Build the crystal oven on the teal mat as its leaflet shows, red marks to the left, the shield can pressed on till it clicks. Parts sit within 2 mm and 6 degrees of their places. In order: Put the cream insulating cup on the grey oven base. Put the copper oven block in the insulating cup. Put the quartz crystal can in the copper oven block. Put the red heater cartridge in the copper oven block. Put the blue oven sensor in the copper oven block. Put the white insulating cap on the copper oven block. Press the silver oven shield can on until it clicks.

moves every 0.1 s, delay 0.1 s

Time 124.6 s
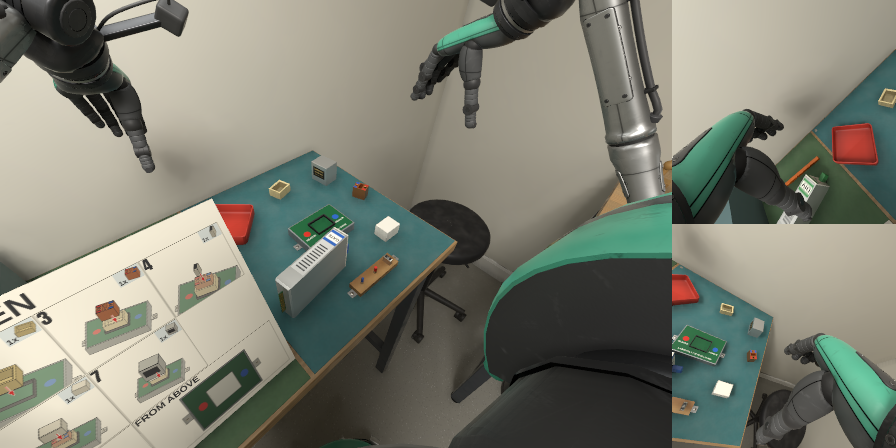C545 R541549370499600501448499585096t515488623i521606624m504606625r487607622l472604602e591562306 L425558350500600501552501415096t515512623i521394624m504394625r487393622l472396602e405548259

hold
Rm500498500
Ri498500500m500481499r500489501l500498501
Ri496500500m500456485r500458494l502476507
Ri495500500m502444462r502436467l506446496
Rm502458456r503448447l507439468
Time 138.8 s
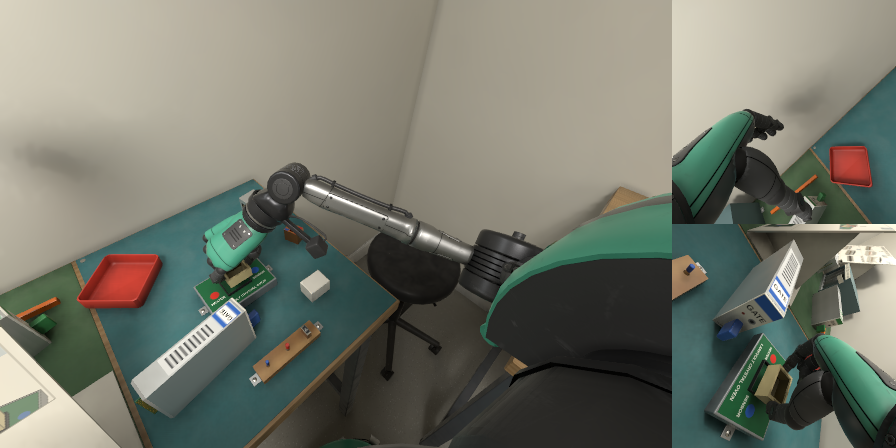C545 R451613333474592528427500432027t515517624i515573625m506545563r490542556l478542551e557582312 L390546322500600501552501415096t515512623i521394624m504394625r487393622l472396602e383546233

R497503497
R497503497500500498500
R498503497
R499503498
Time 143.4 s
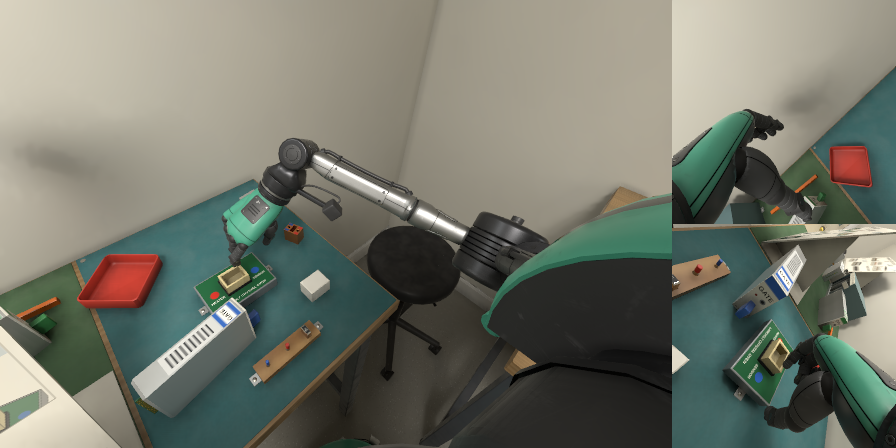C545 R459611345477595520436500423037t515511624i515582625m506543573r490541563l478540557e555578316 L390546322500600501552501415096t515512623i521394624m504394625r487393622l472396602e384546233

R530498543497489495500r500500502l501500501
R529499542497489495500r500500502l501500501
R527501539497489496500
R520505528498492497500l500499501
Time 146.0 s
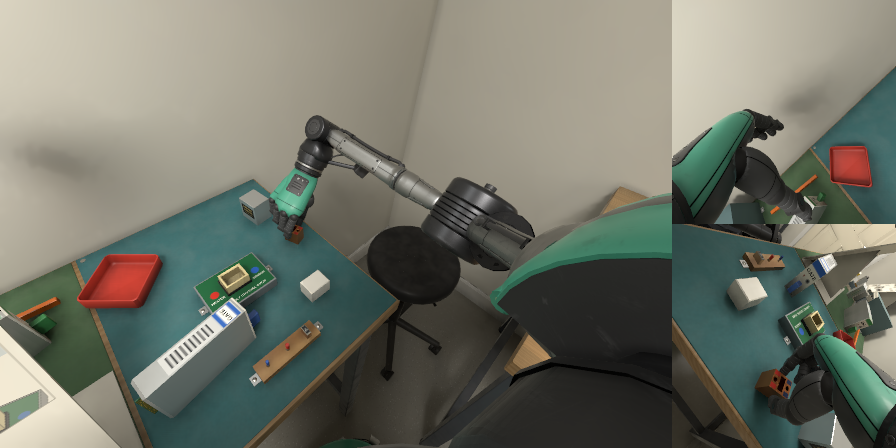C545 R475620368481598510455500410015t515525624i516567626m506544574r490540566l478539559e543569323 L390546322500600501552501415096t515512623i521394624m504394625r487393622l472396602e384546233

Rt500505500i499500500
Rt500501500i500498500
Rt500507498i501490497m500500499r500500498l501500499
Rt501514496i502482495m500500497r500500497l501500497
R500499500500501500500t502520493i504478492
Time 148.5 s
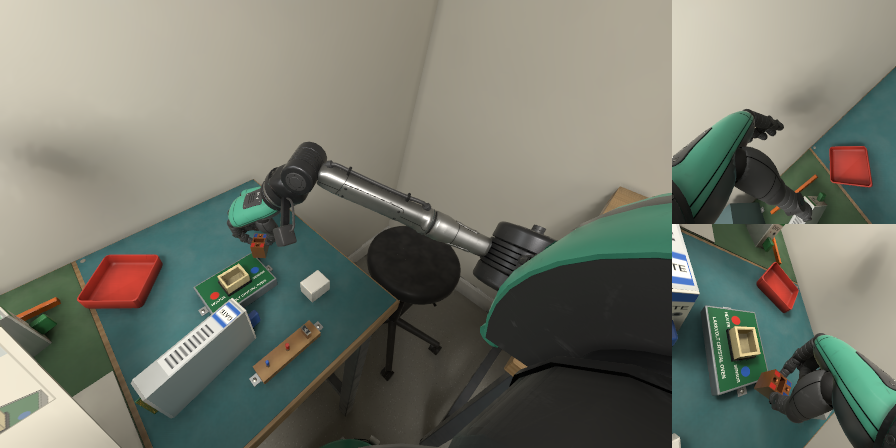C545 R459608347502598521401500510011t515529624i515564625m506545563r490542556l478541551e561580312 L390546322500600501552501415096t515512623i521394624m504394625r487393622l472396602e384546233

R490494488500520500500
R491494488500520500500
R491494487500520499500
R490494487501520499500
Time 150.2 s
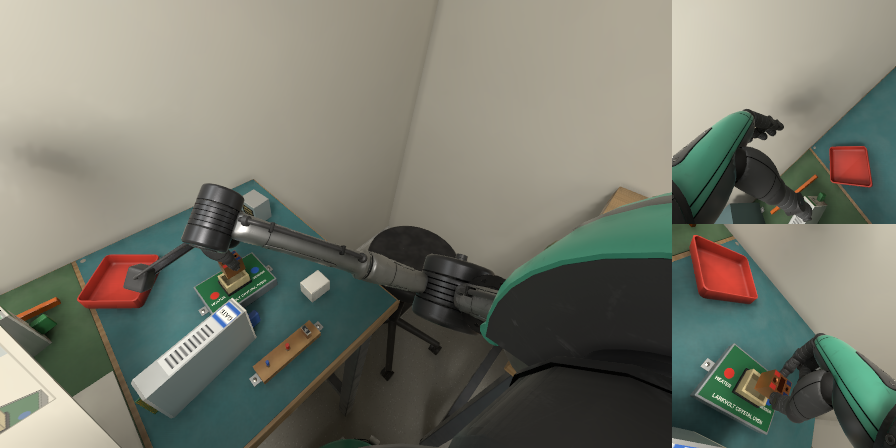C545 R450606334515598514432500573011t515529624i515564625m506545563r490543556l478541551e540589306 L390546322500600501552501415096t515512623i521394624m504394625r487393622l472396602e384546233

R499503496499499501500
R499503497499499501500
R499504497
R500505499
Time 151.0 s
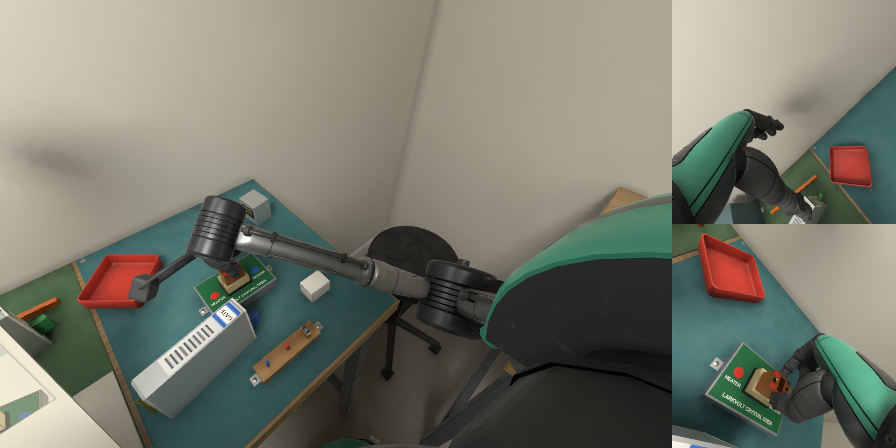C545 R449610333514598513431500572011t515529624i515564625m506545563r490543556l478541551e541590305 L390546322500600501552501415096t515512623i521394624m504394625r487393622l472396602e384546233

R500504500
R500505500
R500505500
R500504499
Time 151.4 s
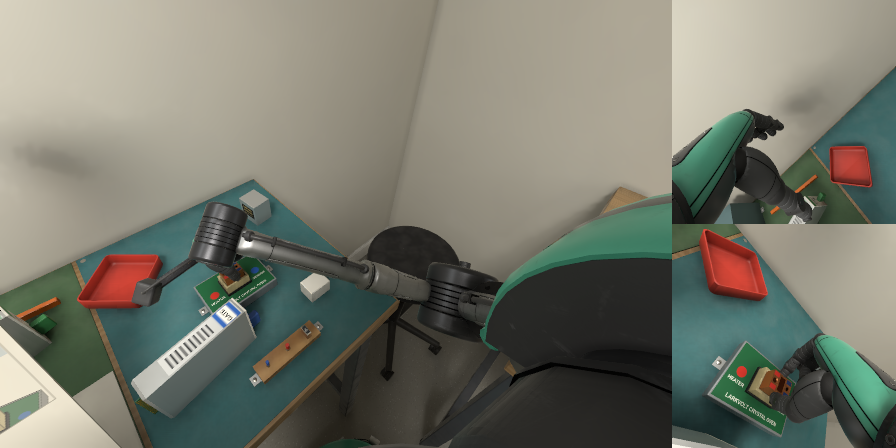C545 R449613333514598513431500572011t515529624i515564625m506545563r490543556l478541551e541591304 L390546322500600501552501415096t515512623i521394624m504394625r487393622l472396602e384546233

R500502499
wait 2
Rt500510497i502490497
Rt500499500i500499500
Ri500501500
Rt500499500i500501500
Rt500498500i500502500
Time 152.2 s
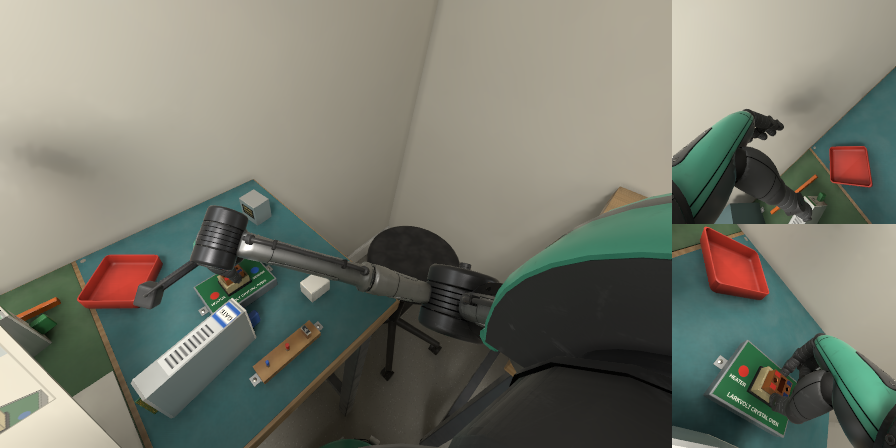C545 R449614332514598513431500572014t515526624i515566626m506545563r490543556l478541551e541591304 L390546322500600501552501415096t515512623i521394624m504394625r487393622l472396602e384546233

Rt500497500i500502500
Rt500494500i500507500m500499504r500498504l500500502
R501498500t500496500i500506500m500498507r500499504l500499503
R502493499500498501500i500504500m500498508r500498507l501498506
R504487498499495501500m500500506
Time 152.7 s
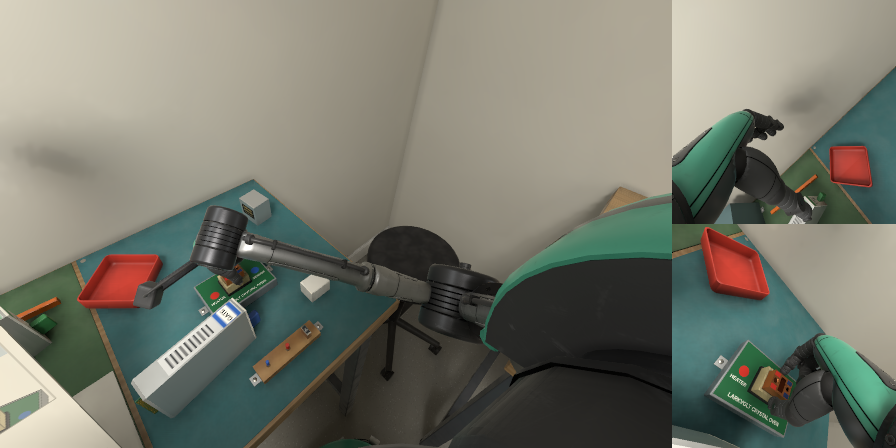C545 R449614332514598513431500572021t514522624i515572626m506544566r490542559l478541553e541591304 L390546322500600501552501415096t515512623i521394624m504394625r487393622l472396602e384546233

R509488495499490501500m500501504r500500504l500500503
R514492493499485501500m500500502r500500502l500500502
R517496490498482501500m500500502r500500502l500500502
R518497489497481501500
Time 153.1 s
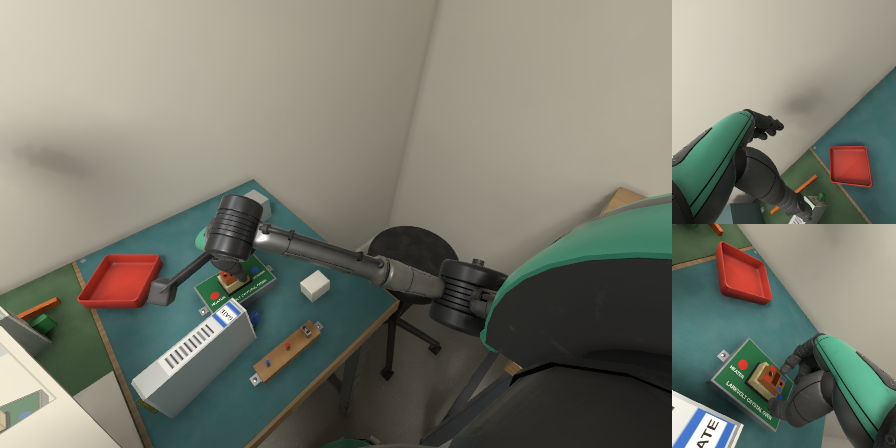C545 R453609331511598514422500563022t514521624i515573626m506543573r490541564l478540557e547590305 L390546322500600501552501415096t515512623i521394624m504394625r487393622l472396602e384546233

R517497489497481501500r500500502
R517498489498481501500l501500501
R517499489498482501500
R518499490497482501500
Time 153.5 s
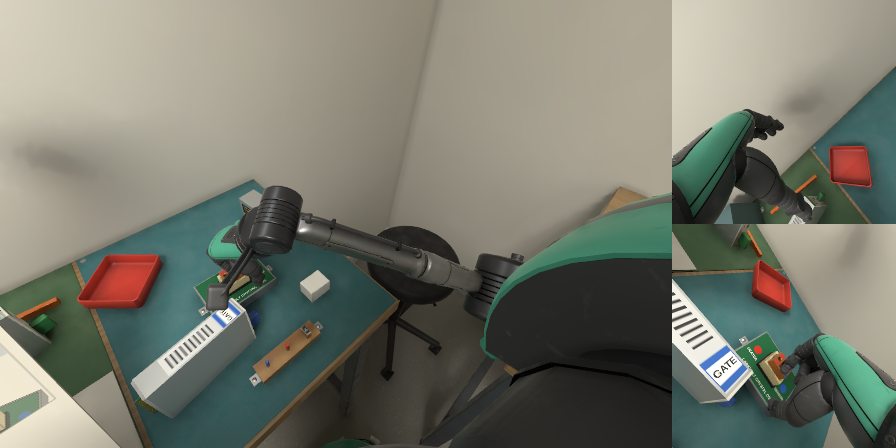C545 R459608326506599513408500540022t514521624i515573626m506543574r490541566l478539559e559587306 L390546322500600501552501415096t515512623i521394624m504394625r487393622l472396602e383546233

R518499490497481501500r500499500
R518498490497481501500
R517499490497482500500
R517499490497482500500
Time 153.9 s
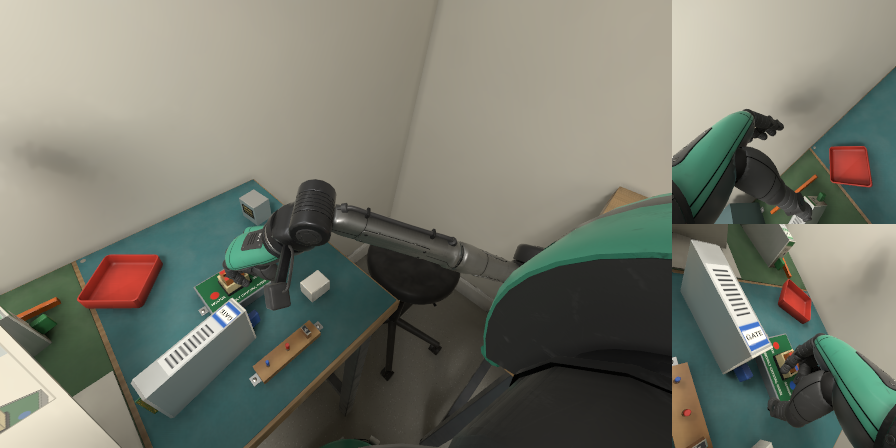C545 R467608321501599511401500511022t514521624i515573626m506543574r490540566l479539560e573580306 L390546322500600501552501415096t515512623i521394624m504394625r487393622l472396602e383546233

R517499490497481500500
R518499490497481500500
R517499489497481500500
R517499489497482499500
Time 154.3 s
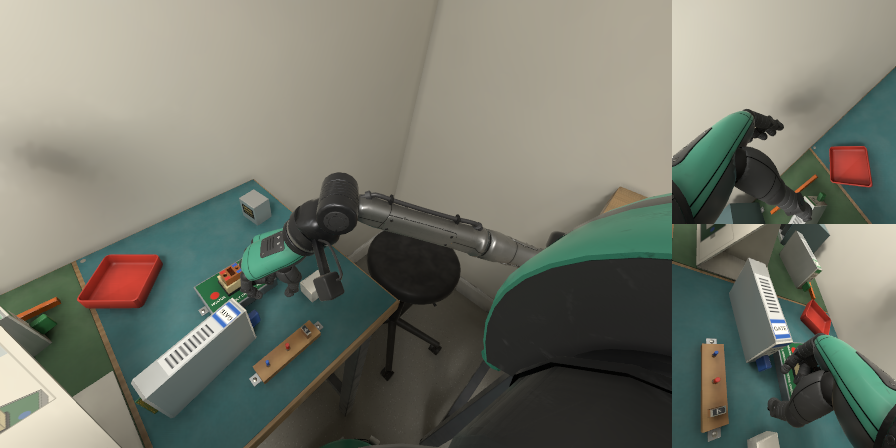C545 R474608317499600508401500484022t514521624i515573626m506543574r490540566l479539560e580574307 L390546322500600501552501415096t515512623i521394624m504394625r487393622l472396602e384546233

R517500490497482499500
R517502490497481499500
R516504490497481499500
R516507491497481499500
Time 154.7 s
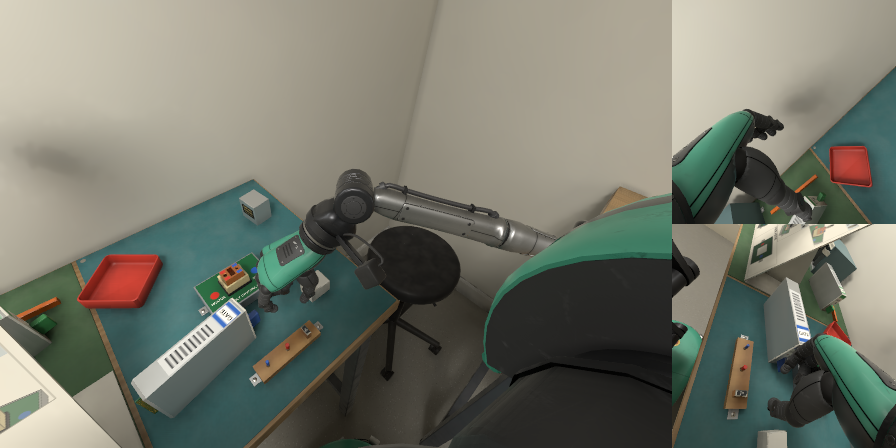C545 R480608313498600504407500462022t514521624i515573626m506543574r490540566l479539560e584571307 L390546322500600501552501415096t515512623i521394624m504394625r487393622l472396602e384546233

R514511492497482499500
R511513493498482498500
R506514495498485499500
R503513498499489499500
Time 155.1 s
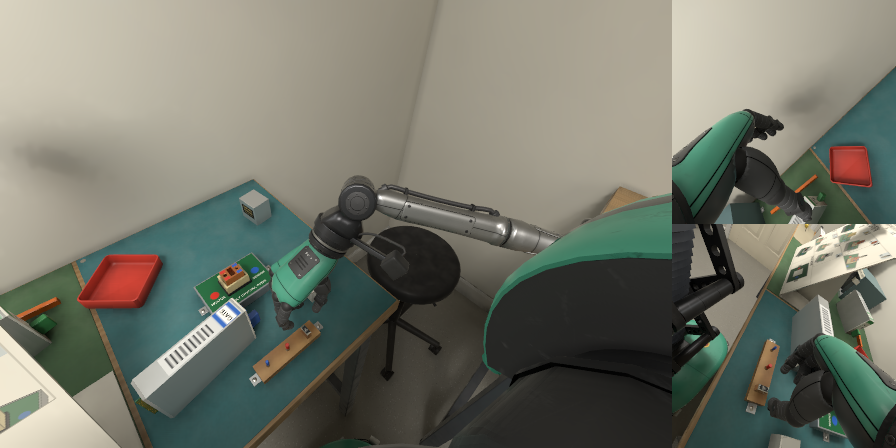C545 R486612309499600501422500437022t514521624i515573626m506543574r490540566l479539560e583571307 L390546322500600501552501415096t515512623i521394624m504394625r487393622l472396602e383546233

R501508499
R500503500500498499500
hold
R500500500500500500500
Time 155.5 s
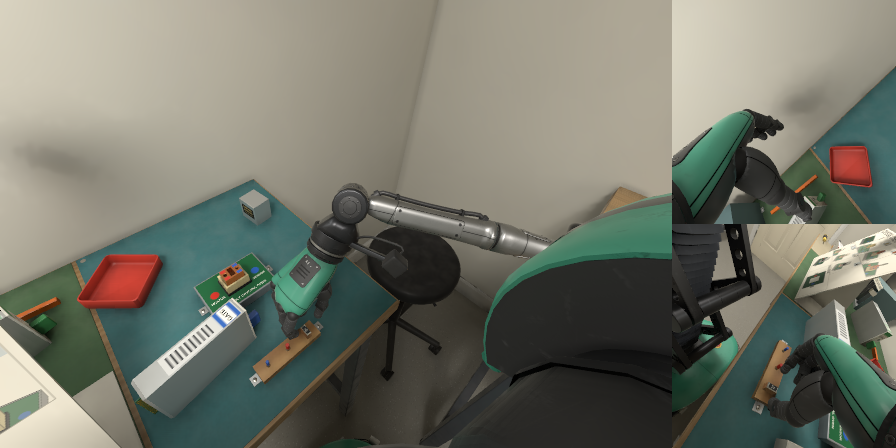C545 R487616309500600500427500432022t514521624i515573626m506543574r490540566l479539560e582572307 L390546322500600501552501415096t515512623i521394624m504394625r487393622l472396602e384546233

R500500500t501503500i500496500
R499505500501500500500t501505500i500494500
R499511501i500494500
R499513500t500504500i500495500
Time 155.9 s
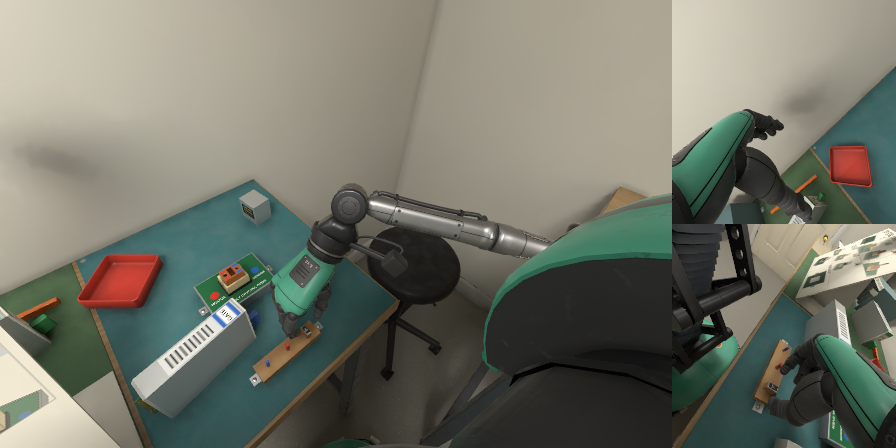C545 R486616309500600500427500432018t515524624i515570626m506543574r490540566l479539560e582572307 L390546322500600501552501415096t515512623i521394624m504394625r487393622l472396602e384546233

R500511500t500501500i500498500
R500508500t500505499i501493498r500500499l500500499
R500506500t500501500i500499500r500501500l500499500
Rt500504499i500495499l500499500
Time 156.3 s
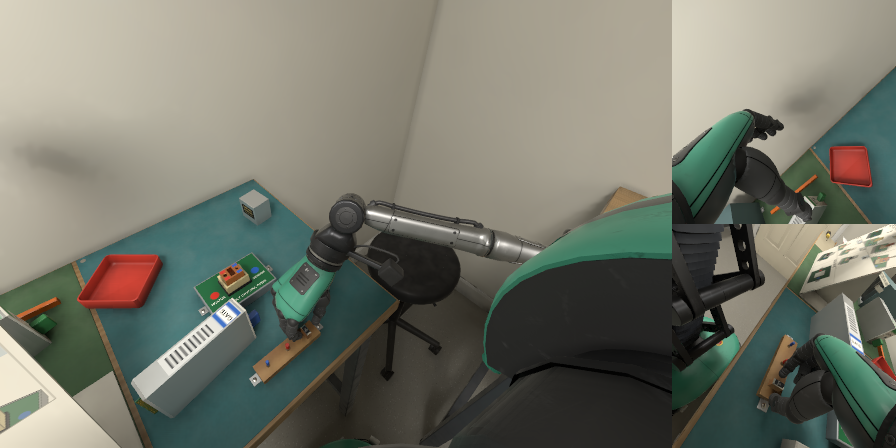C545 R486621309500600500427500432012t515527624i515565625m507543574r490540566l479539559e582574306 L390546322500600501552501415096t515512623i521394624m504394625r487393622l472396602e384546233

R500501500t501509498i501491498m500500498r500501498l500500498
R500500500t500501500i500501500m500500501r500499500l500501500
Rr500499500
hold
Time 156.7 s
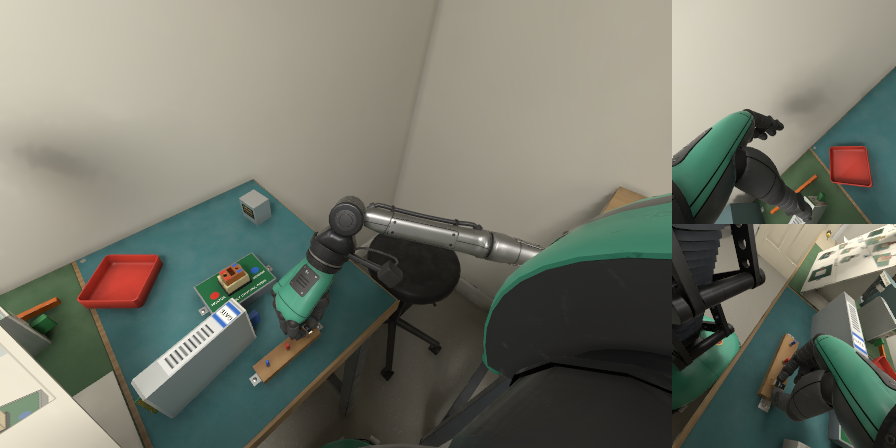C545 R486622309500600501427500432003t516533623i516560624m507543574r490540565l479539559e582574306 L390546322500600501552501415096t515512623i521394624m504394625r487393622l472396602e384546233

Rl500500501
Rt500503500i500497500
Rt500504500i500496500
Ri500496500
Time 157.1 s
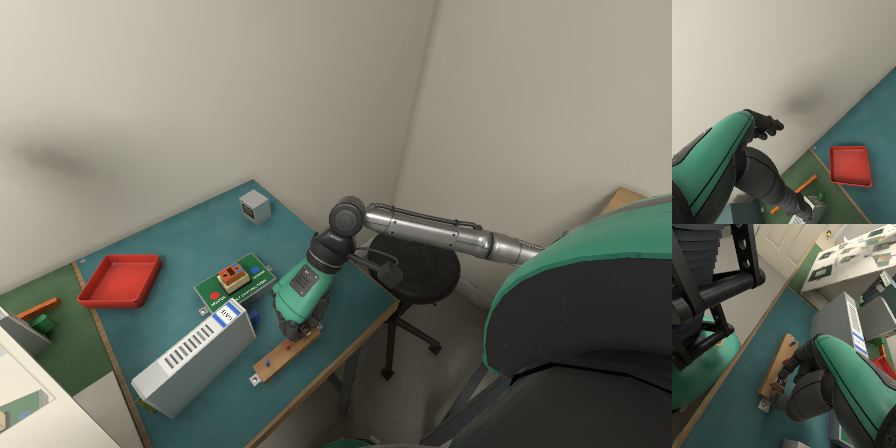C545 R486622309500600500427500432006t515531624i516562625m507543575r490540566l478539560e582574306 L390546322500600501552501415096t515512623i521394624m504394625r487393622l472396602e384546233

Rt499503500i500496500
Rt499503500i500496500
Rt500503500i501495500
Rt500503500i500495500
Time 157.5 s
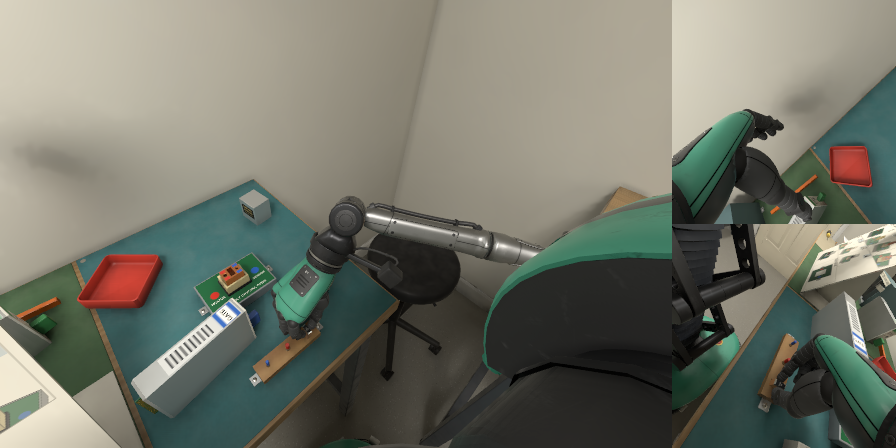C545 R486622309500600500427500432000t515535624i516557626m507543575r490540566l478539560e582574306 L390546322500600501552501415096t515512623i521394624m504394625r487393622l472396602e384546233

Rt500501500i500498499m500500499
Rt501504499i501495498m500500497r500501498l501500498
Rr500500497
R500499500t501506498i501494498m500500497l501500497
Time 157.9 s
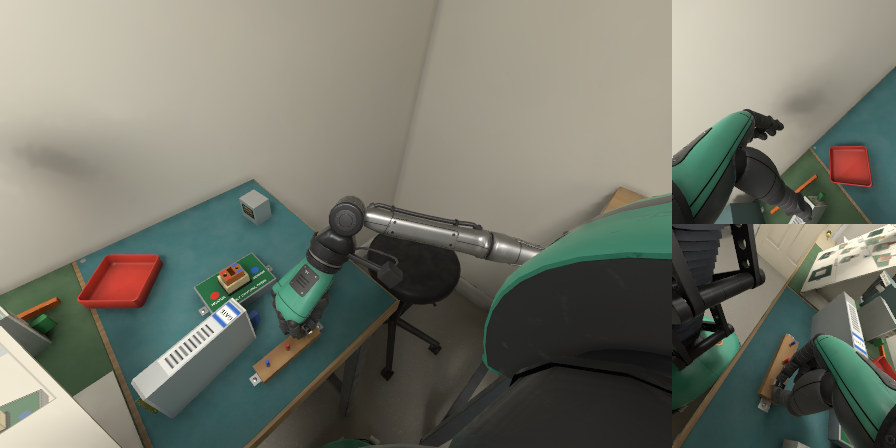C545 R486622309500600501427500432000t515536624i516556625m507543572r490540564l479539558e582574306 L390546322500600501552501415096t515512623i521394624m504394625r487393622l472396602e384546233

R500497500m500500497r500500497
R500494500t500505499m500500497l500500498
R500490500m500500497r500501498l500500498
R500487500
